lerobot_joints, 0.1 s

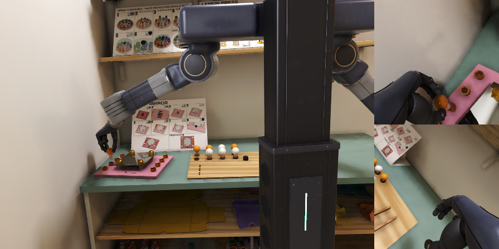R joints 89 46 -64 123 60 -85 -4, 417 -310 254, 14 4 -99, 96 26 14, 50, tips 15 14 124, 24 79 126, 6 79 125, -10 41 66, -22 39 60. L joints 70 66 -85 60 36 -59 58, 528 595 95, 0 0 -100, -54 -84 0, 26, tips 15 -27 124, 23 -68 125, 6 -67 125, -10 -43 56, -22 -42 51. Torso joints 618. Base. Camera -800 316 460, 98 -6 -20, -8 -100 -6
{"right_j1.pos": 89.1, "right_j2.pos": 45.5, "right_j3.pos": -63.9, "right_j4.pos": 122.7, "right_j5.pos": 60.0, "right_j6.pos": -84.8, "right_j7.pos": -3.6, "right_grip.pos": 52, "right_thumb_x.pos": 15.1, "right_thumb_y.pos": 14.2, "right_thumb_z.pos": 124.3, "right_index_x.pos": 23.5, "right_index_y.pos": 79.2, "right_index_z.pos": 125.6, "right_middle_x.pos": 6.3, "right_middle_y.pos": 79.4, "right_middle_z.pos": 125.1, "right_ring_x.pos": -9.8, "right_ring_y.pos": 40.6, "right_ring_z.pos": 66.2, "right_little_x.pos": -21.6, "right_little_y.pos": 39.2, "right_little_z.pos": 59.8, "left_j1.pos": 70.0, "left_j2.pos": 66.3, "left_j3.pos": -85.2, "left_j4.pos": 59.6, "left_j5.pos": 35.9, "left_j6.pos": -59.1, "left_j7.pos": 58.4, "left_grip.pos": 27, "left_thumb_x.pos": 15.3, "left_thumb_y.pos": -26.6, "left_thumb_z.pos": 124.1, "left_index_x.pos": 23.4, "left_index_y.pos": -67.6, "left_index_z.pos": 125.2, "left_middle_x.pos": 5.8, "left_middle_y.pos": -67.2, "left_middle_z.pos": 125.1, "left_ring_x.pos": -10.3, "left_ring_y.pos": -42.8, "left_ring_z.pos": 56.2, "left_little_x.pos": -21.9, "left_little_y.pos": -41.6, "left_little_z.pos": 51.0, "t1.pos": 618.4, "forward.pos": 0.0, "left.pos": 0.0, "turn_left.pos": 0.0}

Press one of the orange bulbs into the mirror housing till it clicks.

{"right_j1.pos": 89.1, "right_j2.pos": 45.5, "right_j3.pos": -63.9, "right_j4.pos": 122.7, "right_j5.pos": 60.0, "right_j6.pos": -84.8, "right_j7.pos": -3.7, "right_grip.pos": 52, "right_thumb_x.pos": 15.0, "right_thumb_y.pos": 13.8, "right_thumb_z.pos": 124.3, "right_index_x.pos": 24.0, "right_index_y.pos": 79.6, "right_index_z.pos": 125.6, "right_middle_x.pos": 6.3, "right_middle_y.pos": 79.4, "right_middle_z.pos": 125.1, "right_ring_x.pos": -9.9, "right_ring_y.pos": 40.9, "right_ring_z.pos": 66.3, "right_little_x.pos": -21.5, "right_little_y.pos": 39.3, "right_little_z.pos": 59.8, "left_j1.pos": 69.5, "left_j2.pos": 66.2, "left_j3.pos": -84.9, "left_j4.pos": 58.3, "left_j5.pos": 36.1, "left_j6.pos": -58.8, "left_j7.pos": 58.1, "left_grip.pos": 12, "left_thumb_x.pos": 18.3, "left_thumb_y.pos": -59.5, "left_thumb_z.pos": 111.1, "left_index_x.pos": 21.3, "left_index_y.pos": -50.8, "left_index_z.pos": 120.1, "left_middle_x.pos": 5.5, "left_middle_y.pos": -50.3, "left_middle_z.pos": 118.2, "left_ring_x.pos": -10.6, "left_ring_y.pos": -42.3, "left_ring_z.pos": 55.8, "left_little_x.pos": -21.4, "left_little_y.pos": -41.3, "left_little_z.pos": 51.4, "t1.pos": 618.4, "forward.pos": 0.0, "left.pos": 0.0, "turn_left.pos": 0.0}
